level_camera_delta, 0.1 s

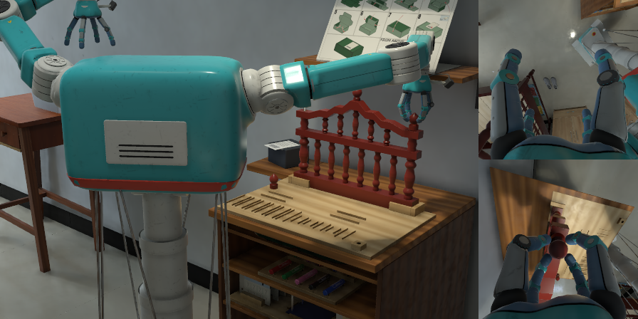R 507 441 1820, -1 100 -3, -96 -2 -28, 34, tips 0 -24 123, 24 0 123, 0 24 123, -24 0 123. L -464 242 2003, 0 100 0, 99 0 -11, 126, tips 0 73 123, 73 0 123, 0 -73 123, -73 0 123. Base. Camera 746, 0 30 95, 100 1 0

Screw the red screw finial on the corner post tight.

R500501500501458501499t500500500i500500500m500500500r500500500 L500500500 B500500500
